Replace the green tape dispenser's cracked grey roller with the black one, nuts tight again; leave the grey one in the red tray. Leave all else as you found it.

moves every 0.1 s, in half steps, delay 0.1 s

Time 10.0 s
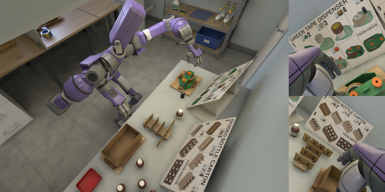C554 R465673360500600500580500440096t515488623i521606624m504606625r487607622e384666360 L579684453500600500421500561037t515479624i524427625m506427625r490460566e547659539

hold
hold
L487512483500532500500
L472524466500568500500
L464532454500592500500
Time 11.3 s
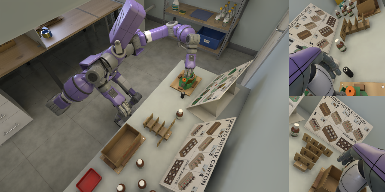C554 R465673360500600500580500440096t515488623i521606624m504606625r487607622e384666360 L568694438501600500509500600037t515479624i524427625m506427625r490460566e551665530

L502530500500500502500t501493499i500504499m500503499
L500560502t500499500i500501500m500501500
L500568502t501491499i500504499m500505499r500499499
L500558502t500502501i500499501m500500501r500500501
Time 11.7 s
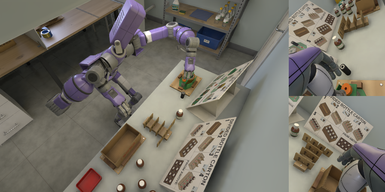C554 R465673360500600500580500440096t515488623i521606624m504606625r487607622e384666360 L568704438500600500509500600030t515475624i524430625m506429625r490460565e551669531

L500540500r500500501
L500526500t499505501
L500514500m500499500
hold
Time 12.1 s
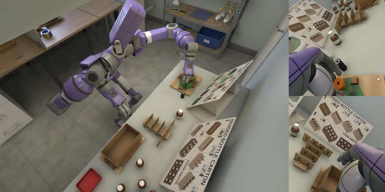C554 R465673360500600500580500440096t515488623i521606624m504606625r487607622e384666360 L568710438500600500509500600034t515478625i524429626m506429626r490460566e551672532

hold
hold
L500498500500496500500t500494500i500507500m500505500
L500498500500492500500
L500500500t500494500i500507500m500506500e500492500
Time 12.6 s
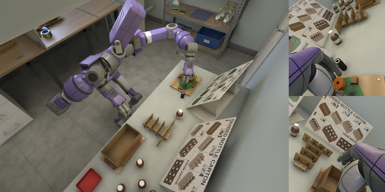C554 R465673360500600500580500440096t515488623i521606624m504606625r487607622e384666360 L568710438500600500507500600025t515474625i524434626m506432626r490460566e551671532

L500500500500494500500t500495500i500504500m500505500
L500500500500484500500t501490497i499506498m500504498r500500499
L500500500500466500500t502483495i499509497m500506497r500500497
L500500500502438500500t502480493i498510496m500507496
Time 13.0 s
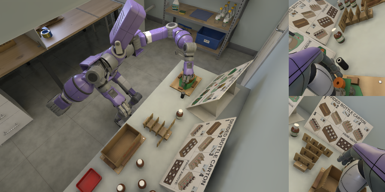C554 R465673360500600500580500440096t515488623i521606624m504606625r487607622e384667360 L568710438500600500494500600019t514471624i524437626m506436625r490460565e550670534

L498500500502414500500i498511496m500508496r500500497
L498500498500400500500t504478493i498513496m500511496r500500497
L498500498498396500500t505476491i498515495m499512495e508478471
L500500498500394498500t506473490m499513495r500500497
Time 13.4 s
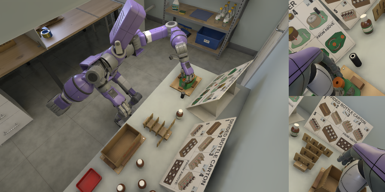C554 R465673360500600500580500440096t515488623i521606624m504606625r487607622e384666360 L568710438499600500434499575018t513470624i524438625m506436624r490460561e551667532

L500500498500390498500r500499497
L500500498500388500500e517480410
L500500500500388500500r500499497
Re500500500 L500500500502388500500e504468393
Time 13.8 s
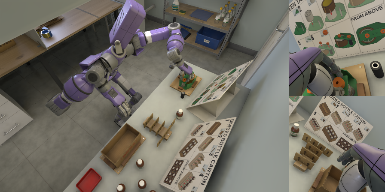C554 R465673360500600500580500440096t515488623i521606624m504606625r487607622e384666360 L568710438500600498400500506017t514470624i524438625m506437624r490459558e554663516

L498500498504388501500e492446393
L498500500504390501500t506474490m500511496r500499499e477426396
L498500500504390501500e469428407
L500502502502390502500t508476491i497513496m499511496r500498499e468448412
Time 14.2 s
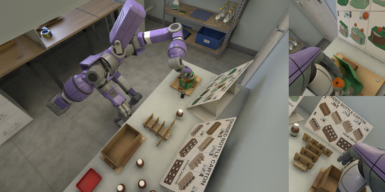C554 R465673360500600500580500440096t515488623i521606624m504606625r487607622e384666360 L568710438500600500426500433017t513470624i524438625m506436625r490458556e551650495

L500502502500388502500e472470423
L500500500500390500500t506477492m500510496e479494437
L500500500502392500500t505478492i498513495e480500443
L500500500500422500500t504479493m500508497e483494460
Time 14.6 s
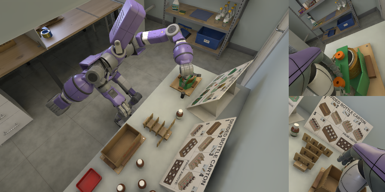C554 R465673360500600500580500440096t515488623i521606624m504606625r487607622e384666360 L568710438500600500497500400018t516470624i524437626m506437625r490456555e546647481

L500500500500466500500t503479493i498513496
Lt503478493
Lt503478492i497513496
Lt503480493i497512496
L500500500500504500500t501491498i499505499m500503499
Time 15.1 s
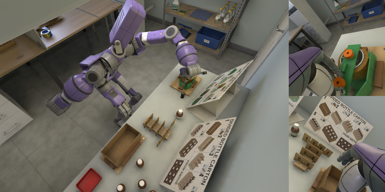C554 R465673360500600500580500440096t515488623i521606624m504606625r487607622e384666360 L568710438500600500512500401018t516470624i524437626m506437625r490456555e544646479

L500500500500510500500t500501500i501500500m500499500
L500492500498520500500t500501500i501499500
L500482500498532500500t500501500i500498500m500498500
L500482500500560500500t500501500i500498500m500498500e494470519
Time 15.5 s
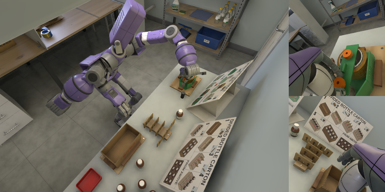C554 R465673360500600500580500440096t515488623i521606624m504606625r487607622e384666360 L568709438500600499502499400022t516473624i525435626m506435625r490456555e544644480

L500488500500592500500t500503500i500497500m500497500e495462538
L500496500500612500500t500505500i499494499m500495500r500502504e507476560
L498498502500618500500i499496499r500501505e521500581
L498500500500620500500t499502500m500498500r500501505e531524595
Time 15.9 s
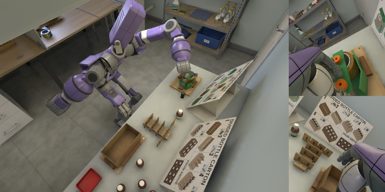C554 R465673360500600500580500440096t515488623i521606624m504606625r487607622e384666360 L568707438500600500438500421030t516476624i524430625m506431625r490458557e546640492

L498500500500618500500r500501505e533544606
L500502500500618500500r500501505e531566614
L500500502498620500500r500501504e522574620
L502500502498618500500r500501503
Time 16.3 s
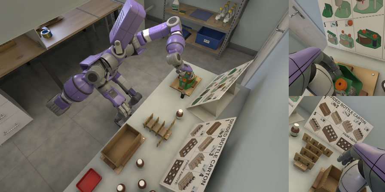C554 R465673360500600500580500440096t515488623i521606624m504606625r487607622e384666360 L568707438500600500400500496033t515477624i524429625m506429625r490459564e551651515

L502500502500620502500
L500502502500614502500e485532589
L502500502498606502500
L502500500498600502500
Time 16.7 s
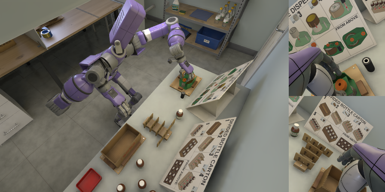C554 R465673360500600500580500440096t515488623i521606624m504606625r487607622e384666360 L567707438500600501430499571032t515477624i524429625m506429625r490460566e549659533

L502500500498600502500
L502502500500596502500e505518495
L502502500500598502500
L502500498500600502500e517510454
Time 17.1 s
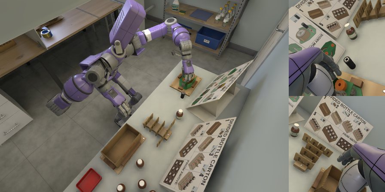C554 R465673360500600500580500440096t515488623i521606624m504606625r487607622e384666360 L568706439501600501493499600032t515477624i524429625m506429625r490460566e550664533

L502500498500602502500
L500500498500612502500
L500504498500618502500e520506394
L500506498502620500500
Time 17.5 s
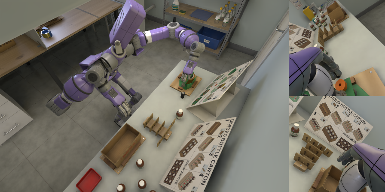C554 R465673360500600500580500440096t515488623i521606624m504606625r487607622e384666360 L568706439500600500565500576032t515477624i524429625m506429625r490460566e554666517

L500508498502620500500
L498518500502622500500e495506375
L498518500502598500500e490500404
L500510500502554498500
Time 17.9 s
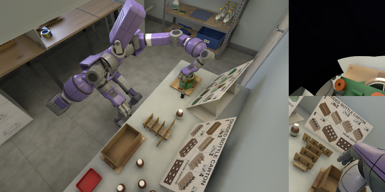C554 R465673360500600500580500440096t515488623i521606624m504606625r487607622e384666360 L568709438500600499600500502032t515477624i524429625m506429625r490460566e554667494

hold
hold
hold
L500500500502496498500t500494500i500504500m500504500
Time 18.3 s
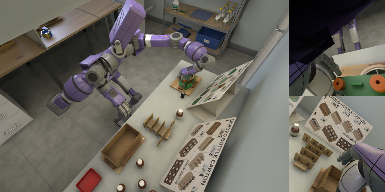C554 R465673360500600500580500440096t515488623i521606624m504606625r487607622e384666360 L568710438500600499599500487032t515477624i524429625m506429625r490460566e554667492

L500500500502492498500
L502500500t500495500i500504500m500504500
L502500500500494500500t500501500i500504500m500504500
L500500500500484500500i500504500m500504500
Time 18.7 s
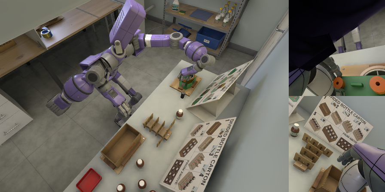C554 R465673360500600500580500440096t515488623i521606624m504606625r487607622e384666360 L568710438501600501600499491024t515473625i524434625m506434625r490460566e554667492

L500500500500466500500t500498499i500499500m501500500
L500500500500430500500t501487497i499503499m500504498r500500498
L500500502500400500500t502476493i499508497m499509496r500500497e507502601
L500500502500384502500t504472490i498512496m499513494r500500497
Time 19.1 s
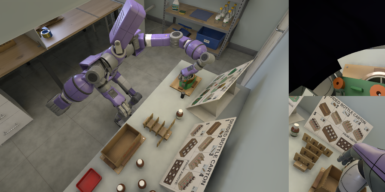C554 R465673359500600500580500440096t515488623i521606624m504606625r487607622e384666360 L568710438501600501596499528020t514471624i524435625m507435625r490460565e555667505

L498500502498380502500i498512496r500500497e491492621
L498498500498378500500i498513496m500514494r500500497
L498500500498380500500r500500497
L500500500498392500500m499513495r500500497
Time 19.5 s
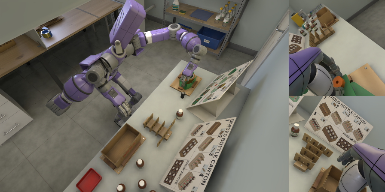C554 R465673360500600500580500440096t515488623i521606624m504606625r487607622e384666360 L568710438500600502542498591018t514469624i524436625m506436624r490460561e552666527

L500500500496400499500r500499497e480480553
L498500500498408500500
L498500500498406500500
L498500500498406500500r500499498e503506496
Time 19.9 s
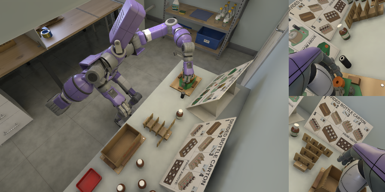C554 R465673360500600500580500440096t515488623i521606624m504606625r487607622e384666360 L568710438499600501472499596017t514469624i524436625m505436625r490459558e549662535

L500500500500400500500e513518472
L500500498500390500500
L500500498500384500500
L500500498500380500500e517474399
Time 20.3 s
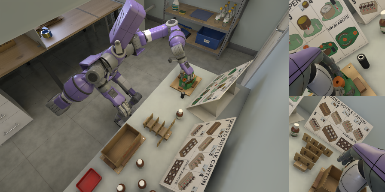C554 R465673360500600500580500440096t515488623i521606624m504606625r487607622e384666360 L568710438499600499414499552017t514469624i524436625m505436625r490458556e552662525

L502500498502380500500e511470388
L502500498504378499500e502466380
L500500500504380499500e489454386
L500502500504376501500e476440392
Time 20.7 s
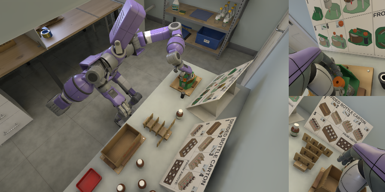C554 R465673360500600500580500440096t515488623i521606624m504606625r487607622e384666360 L568710438500600498405499469017t514469624i524436625m505436625r490458556e553655503

L500502502502376500500m500511495r500499500e470448401
L500502502502378500500e468462410
L500500502502384500500m500512495e473482426
L500500502502392500500e477492441
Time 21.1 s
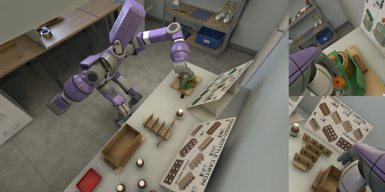C554 R465673360500600500580500440096t515488623i521606624m504606625r487607622e384666360 L568710438500600499462500408018t515469624i524436625m506436624r490457556e547647485

L500500502500412500500e480490455
L502500500500450500500
hold
hold
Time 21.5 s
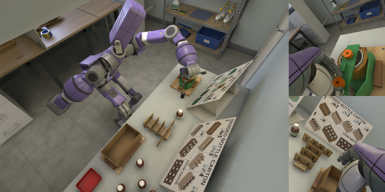C554 R465673360500600500580500440096t515488623i521606624m504606625r487607622e384666360 L568710438501600500512500401018t514469624i524437625m506436625r490457556e544646479

L500500502500506500500t504478492i498511496m499511496
L500498502500512500500t502491498i499505499m500505499
L500490500500524500500t500501500i500499500m500499500
L500482500500538500500e492474511
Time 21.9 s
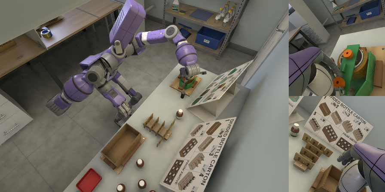C554 R465673360500600500580500440096t515488623i521606624m504606625r487607622e384666360 L568709438500600500506500400019t515471624i524436625m506436625r490457556e544645480

L500484500498570500500t499501500i500498500m500498500e493464527
L500490500498600500500t499501500i500498500m500498500
L500496500500616500500t500504500i500495500m500496500e513484570
L498498500500618500500t500505500m500496500r500502504e526510586
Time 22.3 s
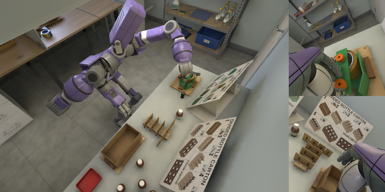C554 R465673360500600500580500440096t515488623i521606624m504606625r487607622e384666360 L568707438500600499451499413023t514472624i524433625m506434625r490457556e544639489

L498500500500618500500m500497500r500501505e534534600
L500502500500618500500t501502500r500501505e534552612
L500500500498620500500m500499500r500501505e527568615
L500500502498618500500r500501505
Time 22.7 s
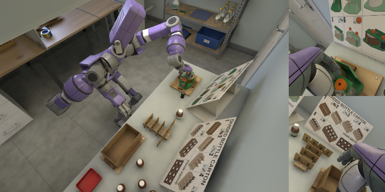C554 R465673360500600500580500440096t515488623i521606624m504606625r487607622e384666360 L568707438500600500402500480031t515476624i524430625m506430625r490459561e551649511

L502500502500620500500
L500500502500616500500
L500502502500610502500
L502502500498602502500e489530557
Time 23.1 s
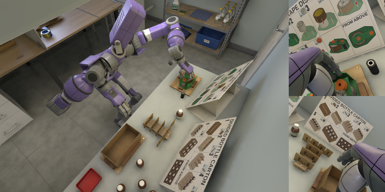C554 R465673360500600500580500440096t515488623i521606624m504606625r487607622e384666360 L568706438500600501421500562032t515477624i524430625m506429625r490459566e550658531

L504502501498598502500
L502500500500596502500
L502502500499592504500e507514487
L502500498499594504500
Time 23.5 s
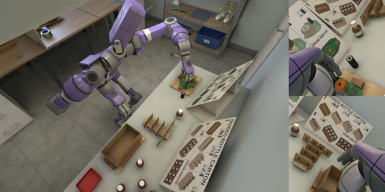C554 R465673360500600500580500440096t515488623i521606624m504606625r487607622e384666360 L568707439500600501480499598032t515477624i524430625m506429625r490459566e549662534

L502500498500598502500
L500500498500604500500e523514431
L500502500500612500500
L500502498500618502500e516504393
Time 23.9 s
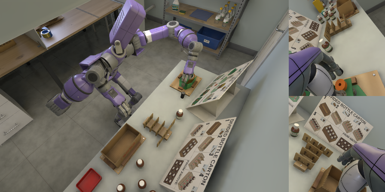C554 R465673360500600500580500440096t515488623i521606624m504606625r487607622e384666360 L568707439500600501551499586032t515477624i524430625m506429625r490459566e554666521

L500506498502620502500
L500510498502622500500
L500518498502618498500e492504380
L500516500502590498500e490498413
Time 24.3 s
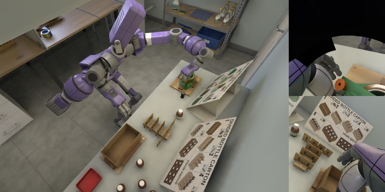C554 R465673360500600500580500440096t515488623i521606624m504606625r487607622e384666360 L568708438500600500599500517032t515477624i524430625m506429625r490459566e554667496

L500506500502542498500
L500500500502512498500
hold
L500502500i499499500
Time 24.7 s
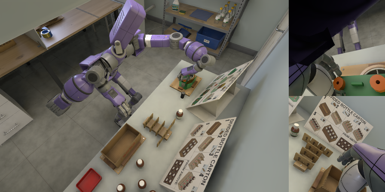C554 R465673360500600500580500440096t515488623i521606624m504606625r487607622e384666360 L568709438500600500599500487032t515477624i524430625m506429625r490459566e554666491

L500502500502496500500t500495500i499504500m500505500
L500500502500492500500i500504500
Lm500505500
L502500500500496500500t500501500i500504500m500505500
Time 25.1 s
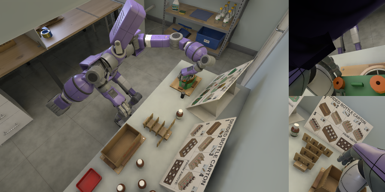C554 R465673360500600500580500440096t515488623i521606624m504606625r487607622e384666360 L568710438500600501600500490024t515473624i524433625m506434625r490459566e554667492

L500500500500488500500
L500500500500474500500i500504500m501500500
L502500502500444500500t500493499i500501500m500502499
L502500502500410500500t501486497i499503499m500506498r500500497e507500591
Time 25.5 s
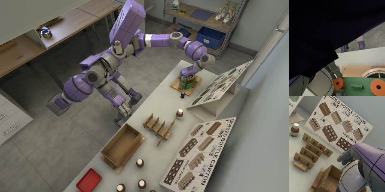C554 R465673360500600500580500440096t515488623i521606624m504606625r487607622e384667360 L568710438500600501600500504023t515474624i524437625m507435626r490459566e555667498

L500500502500388500500t501485496i499504498m499507497
L500500500500380500500t502485496i499506498m499509497r500500497e493494623
L500500500498380500500t503483495i499507498m499510496r500500497
L500500502498380500500t503481493i499509497m500511495
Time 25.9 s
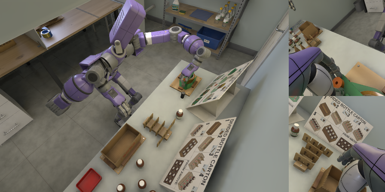C554 R465673360500600500580500440096t515488623i521606624m504606625r487607622e384666360 L568710438500600502567498574019t514470624i524437625m506436625r490459562e554666521

Re500500500 L500500502496386501500t503478492i498510496m500512494r500500497e475484587
L498498500496398501500t503476491i498511496m500514494r500499497
L498498500498404500500
L500500500500406500500r500499497
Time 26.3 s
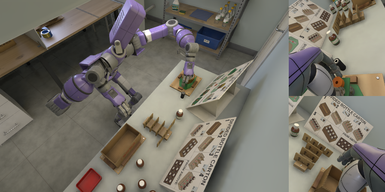C554 R465673360500600500580500440096t515488623i521606624m504606625r487607622e384666360 L568710439499600501495499600018t515470624i523437624m506436625r490459559e549663534

L500500500498406500500r500499498e497494504
L500500500500404498500e510514481
L500500500500394500500
L500500498500384500500
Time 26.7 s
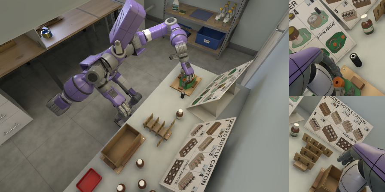C554 R465673360500600500580500440096t515488623i521606624m504606625r487607622e384666360 L568710439499600500433499574018t516470624i524437624m506436625r490458556e551663531

L500500498500382500500
L500500498500380498500e514470395
L502500498500380498500
L500500498502380500500e493458385
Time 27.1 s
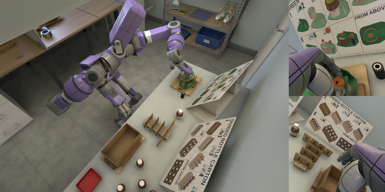C554 R465673360500600500580500440096t515488623i521606624m504606625r487607622e384666360 L568710438500600499400500498018t516470624i523437624m506436625r490457556e554658511

L500502500502380502500t501476491r500499499e480444390
L500500500502380500500e472446399
L500502502502378500500e469458407
L500502502500378500500e471474419
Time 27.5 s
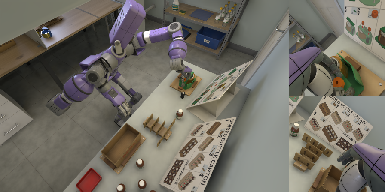C554 R465673360500600500580500440096t515488623i521606624m504606625r487607622e384666360 L568710438500600500437500422018t514470624i523437624m507436625r490457555e549648490

L502500502500380500500e476490434
L500500500500398500500e476488446
L500500500500444500500
hold
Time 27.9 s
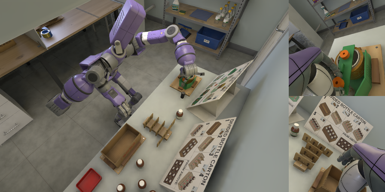C554 R465673360500600500580500440096t515488623i521606624m504606625r487607622e384666360 L568710438501600500509500400018t514470624i523437624m506436625r490457555e544645479

L500500500500498500500
hold
hold
L500500500500506500500t502485495i499506498m500508496
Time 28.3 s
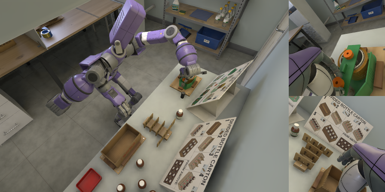C554 R465673360500600500580500440096t515488623i521606624m504606625r487607622e384666360 L568710438501600500512500401018t514470624i523437624m506436625r490457555e544646479

L500498500500512500500t500497500i500501500m500502500
L500490500500522500500t500501500i500499500m500499500
L500484500500538500500t499501500i500499500m500499500
L500484500500570500500t499501500i500498500m500498500
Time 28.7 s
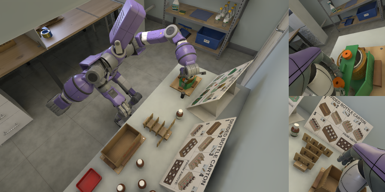C554 R465673360500600500580500440096t515488623i521606624m504606625r487607622e384666360 L568709438501600500500500400022t515472624i524436625m506434626r490457555e544644480

L500490500500600500500t500502500i500498500m500498500e497462548
L498496502500618500500t500505500i500496500m500496500r500501503e509476571
L498500502500622500500r500503506e524504590
L500500500500620502500i500497501r500503506e533532604
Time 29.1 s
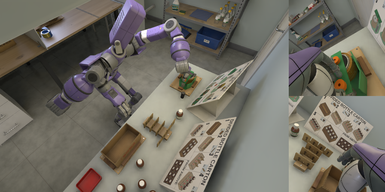C554 R465673360500600500580500440096t515488623i521606624m504606625r487607622e384666360 L568707438500600500433500426028t514475624i524433625m506431625r490457557e546640494

L500500498500616502500t501501500i500498501m500499500r500502506e533552606
L498500500498620500500r500500505e529570617
L500500502498620500500i500499500
L502500502498618500500r500500502
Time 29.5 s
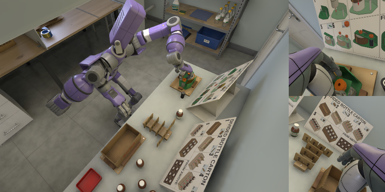C554 R465673360500600500580500440096t515488623i521606624m504606625r487607622e384666360 L568707438500600500400500502032t515477624i524430626m506430625r490460565e551652517

L502502502500620500500
L500502502500612502500
L502502500498604502500
L502500500498598502500e492520533
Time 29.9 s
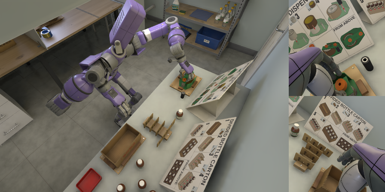C554 R465673360500600500580500440096t515488623i521606624m504606625r487607622e384666360 L568707438500600501434499575032t515477624i524429625m506430625r490460566e549660533

L502502500500594502500
L502498500500594502500e506512491
L502500500499596504500
L502500498500598502500
